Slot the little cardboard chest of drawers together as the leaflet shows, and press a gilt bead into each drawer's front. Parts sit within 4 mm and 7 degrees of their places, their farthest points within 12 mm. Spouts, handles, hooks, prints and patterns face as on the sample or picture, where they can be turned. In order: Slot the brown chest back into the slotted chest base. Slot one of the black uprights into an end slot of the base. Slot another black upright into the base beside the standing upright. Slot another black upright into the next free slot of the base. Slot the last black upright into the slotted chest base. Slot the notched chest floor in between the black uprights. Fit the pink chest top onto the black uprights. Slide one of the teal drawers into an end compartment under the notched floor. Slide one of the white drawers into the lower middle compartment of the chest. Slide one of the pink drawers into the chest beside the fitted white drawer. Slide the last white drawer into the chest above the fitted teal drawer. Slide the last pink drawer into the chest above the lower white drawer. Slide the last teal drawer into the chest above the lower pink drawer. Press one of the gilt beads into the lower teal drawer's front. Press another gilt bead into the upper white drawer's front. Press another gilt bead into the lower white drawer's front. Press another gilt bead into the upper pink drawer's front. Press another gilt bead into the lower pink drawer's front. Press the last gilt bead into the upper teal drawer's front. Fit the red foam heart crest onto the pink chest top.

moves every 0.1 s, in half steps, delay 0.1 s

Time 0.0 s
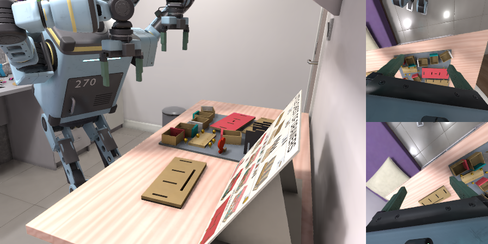C519 R456546476500600501571499571110e384502454 L495528561500600501571500570110e502474638

hold
R500494500e503508497 L500496500
R500482500e508514492 L500482500e488476503
R499468503e510510494 L498466501e480456504
R499454503e512498497 L498454501499500498500e478448505
R500444500e512488502 L498446501e480448504
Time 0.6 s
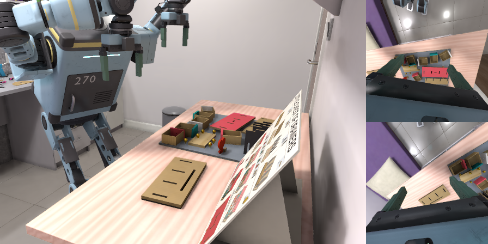C519 R456541476500600501571499571110e385504453 L495522561500600500571500570110e500469638

R500450500e508482503 L500450500e484452502
R500460500499500498500e503480503 L500460500e490456502
R500464500e503478503 L500464500500500500500e493456503
R501460502e504472505 L500458500e491452504
R500458500e503470507 L501456502e488450503
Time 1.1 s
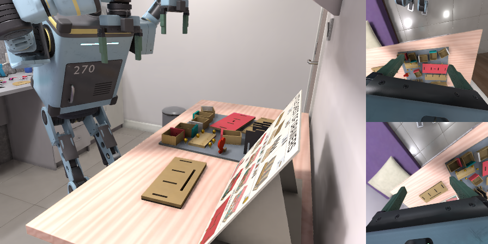C519 R456528476501600500571499570110e387499454 L495510562501600500571500570110e496456639

R500458500e503470507 L500458500e488450503
R498462501e504472509 L500462500e492452501
R500468500e502474510 L501468497e493452499
R502482499501500502500e501480508 L501480497e496456495
R502498499e504498505 L504496498501500502500e500476496
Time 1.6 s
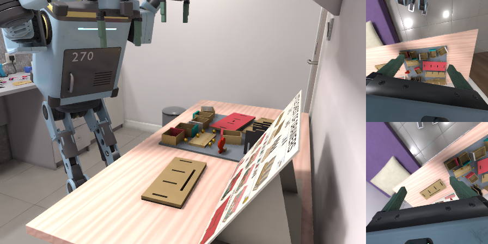C519 R456518476501600500571499571110e388491456 L495499561500600500571500570110e493443639

R502506499501500502500
L502502499
hold
hold
L498498501
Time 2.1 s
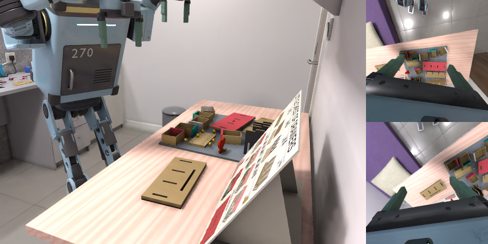C519 R457518476500600501571500570110e388491457 L495500561499600500571500570110e493440638

B506497500
B516493501
B529487501
R503504490 B540482502
B549478502
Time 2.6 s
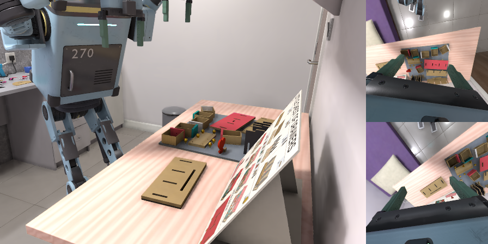C519 R460518469500600500571500571110e391491450 L498499554500600500571500570110e495440632

B555475503
B557474503
B556475502
B552477502
B546480502
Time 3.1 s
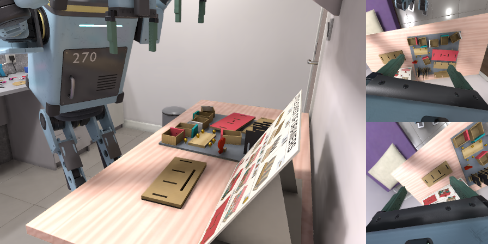C519 R472518438500600501570500571110e403491420 L510500523500600500570500571110e506440603

B537484502
B525488501
B512494500
hold
hold
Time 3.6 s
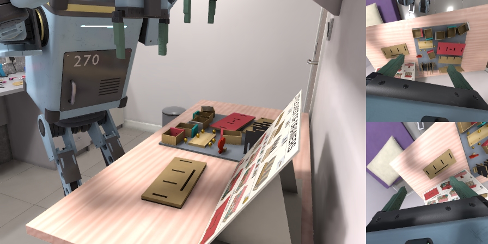C519 R479519422500600501570499572110e411491403 L516500508499600501570500571110e513440586

hold
hold
hold
hold
hold
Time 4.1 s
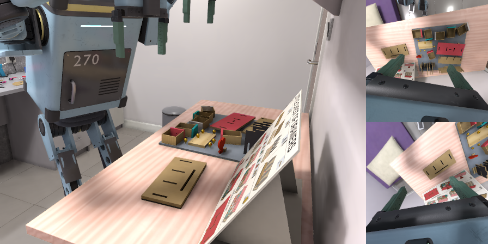C519 R479518423500600501570500572110e411491403 L516500509500600500570500571110e513440586

hold
hold
hold
hold
L504498505500498500500
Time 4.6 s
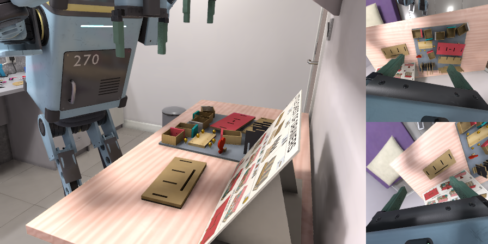C519 R479518423500600501570500572110e411491403 L516500509500600500570500571110e513440586

L510498509499492498500
L518498514497488499500
L525496520497484497500
L531494529495478498500
L535496535495474498500
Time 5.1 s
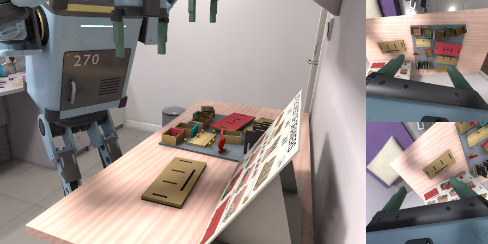C519 R479518424500600501570500572110e411491403 L520499513501600498562500578110e513441590

L540496540495472498500e493512543
L544498545493468498500e490516547
L546502551493464498500e493522552
L546506557492462501500e494530556
L545510560493460503500
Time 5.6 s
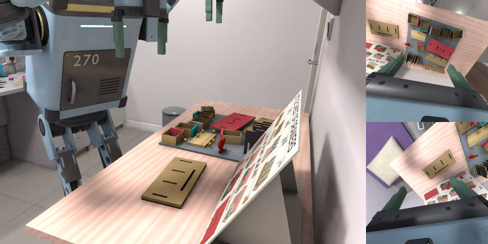C519 R479518424500600501570500572110e411491403 L531499525504600493536505593110e511445602

L544518562491458506500
L541524561491456506500
L536530559490456508500
L532538554491458510500
L528546549492458512500e508566546
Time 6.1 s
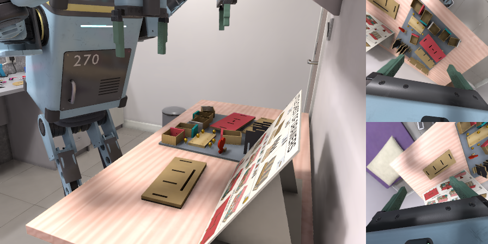C519 R479518424500600501570500572110e411491403 L542505541502599485497515599110e511458618

L522554541492460514500e512574542
L519560531493462516500e515576533
L514566520496466517500e520576522
L507568506496470517500e523576515
L500568496498472516500e524576508
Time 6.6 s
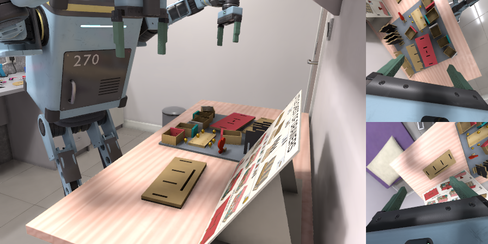C519 R479518424500600501570500572110e411491403 L547521549494597478460518590110e514477628

L496566484500474517500e529572497
L493566472500478517500e533572487
L490562463501482514500e536564477
L485556456505486513500e540558469
L482550453508488510500
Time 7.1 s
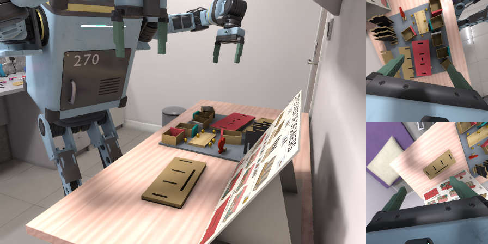C519 R479518424500600500570500572110e411491403 L546538543485596476440511579110e522497627

Re499500498 L480546450509490507500e539546457
L479540448509490505500e537534453
L478534444510492503500e538524449
L476532449511494500500e534518450
L479524452511496496500e531510449
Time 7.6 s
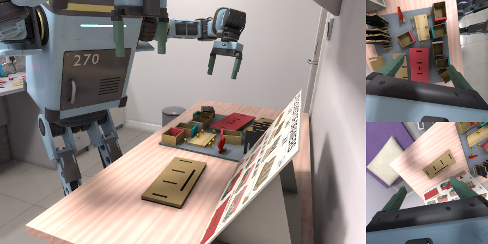C519 R479518424500600500570500572110e411491403 L540549529481597483433501574110e533508614

L481520456510496494500e529506448
L483514462510496494500e525498449
L485514467512496491500e523494450
L488510470509498490500e519490456
L490508474509498490500e517490461
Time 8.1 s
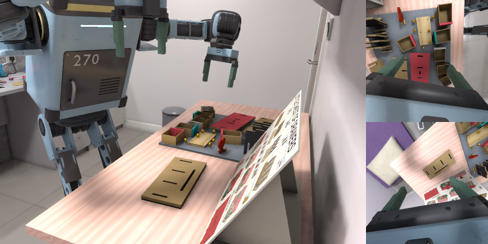C519 R479518424500600500570500572110e411491403 L535554518489599492430498572110e540508601

L493504477507498491500e513488463
L493504481507498491500e511488468
L496504484505498491500e509486473
L497504488503498492500e506490478
L499500492504498494500e505492485
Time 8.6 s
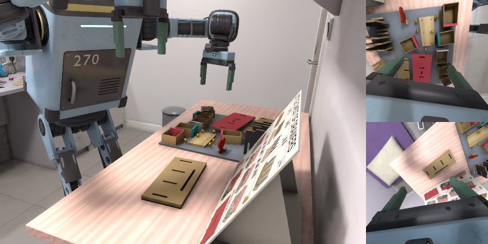C519 R479518424500600501570500572110e411491403 L534555513497600499429499570110e544505591

L499498496e503492490
L499500498501500497500
hold
hold
L500500500
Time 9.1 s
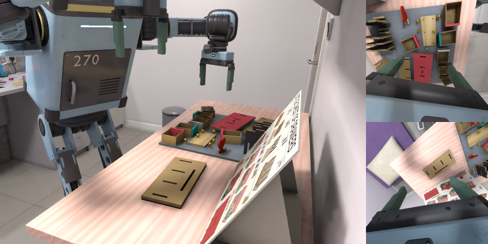C519 R479518424500600500570500572110e411491403 L533555512500600500428500570110e545504589

hold
R497502499 L502502499500500500460
R485506489e477494492 L518506502500498500460
R467512476e455486483 L537512507500494500460
R443518460e424476476 L563520512500490500460
R424526448e404480473 L583528515500488500460
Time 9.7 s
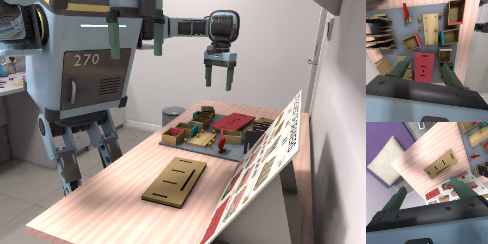C519 R475519421500600500570500572110e406490401 L537556513500600500427500568073e544504590

R413524442e398496476 L596528514500488500465
R412530440e399516479 L597532518500488500500
R415528441e404520486 L599530517500486500500
R421528447 L599530517502486499500
R439522460 L598530515501488497500
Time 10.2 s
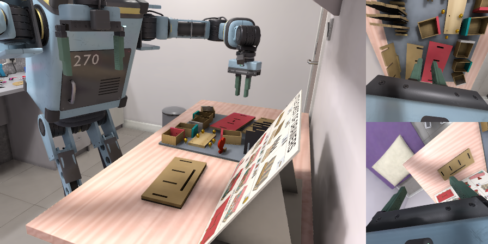C519 R453527406500600500570499572110e379490395 L562564517499600500419499559023e544507592

R459514473 L598532515499486498500
R480506488 L600532514500486500500
L600532514500486500500
R502500499 L596530514499488498500
L587526513499488498500
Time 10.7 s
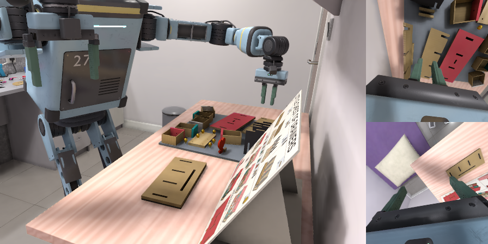C519 R443530400500600500570500572110e369493395 L589573521499600501413498549023e545510583

L566520509501492497500
L543514505501494497500
L522506502
Le502494493
hold
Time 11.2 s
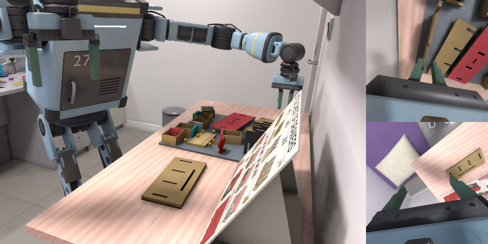C519 R443530400500600500570500572110e369493395 L605578523499600501409499542023e547513573

hold
L503512497500502500500
L506526493498504501500
R500500500 L504540494
L501544497
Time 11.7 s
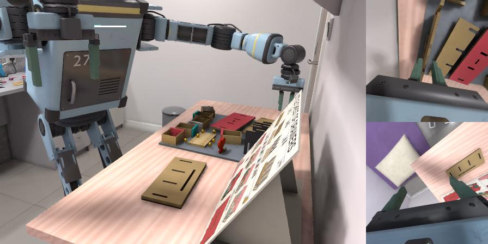C519 R443530400500600500570500572110e369493395 L605580523499600500410499543023e547513571

L500540500
L500528500
L500514500
hold
hold
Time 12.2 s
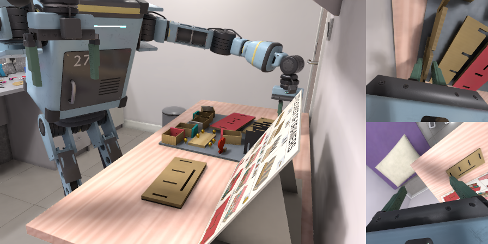C519 R443530400500600500570500572110e369493395 L605589522499600500410499544023e546518569

L500500500502500499476
hold
L500500500
hold
hold
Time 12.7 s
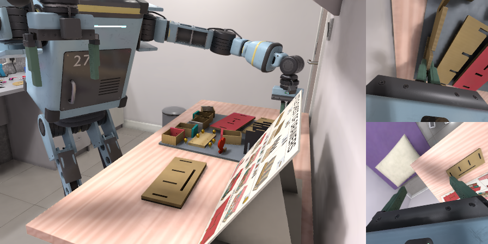C519 R443530400500600500570500572110e369493395 L605589522500600501410499544005e546518568

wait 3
L500482500
L496460501
L477440502
L453434506498500501500
L426442510e493466580
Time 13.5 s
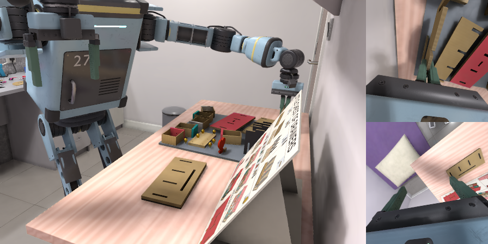C519 R443530400500600500570500572110e369493395 L603582523500600501410499544005e546514573

L409456510500498500500
L401460505501496502500
L400460496
L402462485499498503500
L403468472
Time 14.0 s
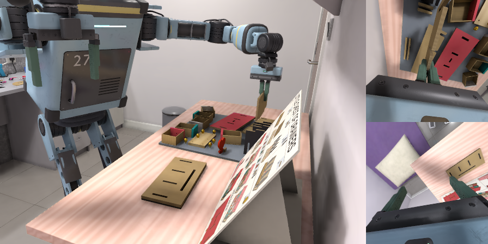C519 R443530400500600500570500572110e369493395 L580568524500600500409500542005e543508592

L409478454501498502500
L415488437e511492463
L419496426501498502500
L424498422498498501500
L426502422498498501500
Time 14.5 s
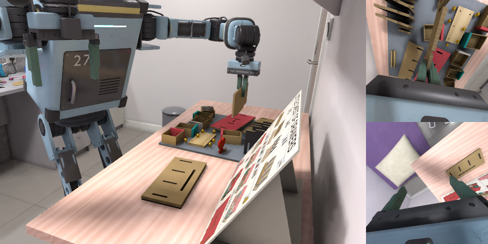C519 R443530400500600500570500572110e369493395 L556563511500600501409500541005e545506587

L428504421500498500500
L431506418500498500500e508500415
L436506420
L456504444500498500500
L478504470
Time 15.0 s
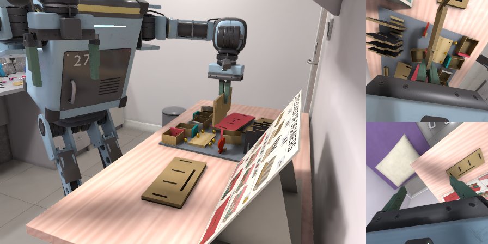C519 R443530400500600500570500572110e369493395 L537564490500600500408500539005e547507567

L485502478498502501500e496540478
L485502478e488590475
L490504485500498500500e481608473
L493506488e482576477
L490504487e487538477
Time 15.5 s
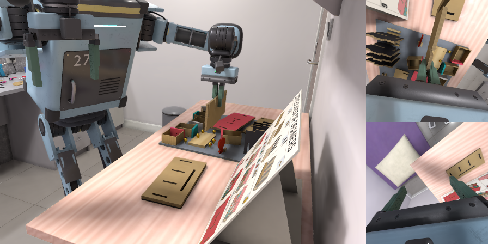C519 R443530400500600500570500572110e369493395 L532565483500600500408500539005e545523558

L487502484e489522477
L486504482e488526475
L483506472500498500500e481538462
L468510446e465552432
L455516419500498500500e451550408
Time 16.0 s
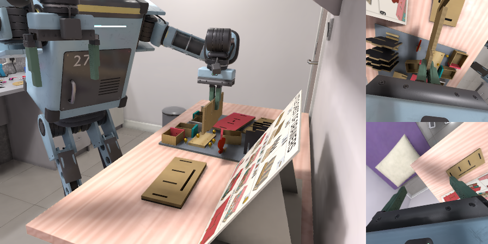C519 R443530400500600500570500572110e369493395 L529566478500600500407500538005e541532551

L453522407e449532402
L454524404499498498500
L460526404499498498500
L464528404
L466528404499498498500
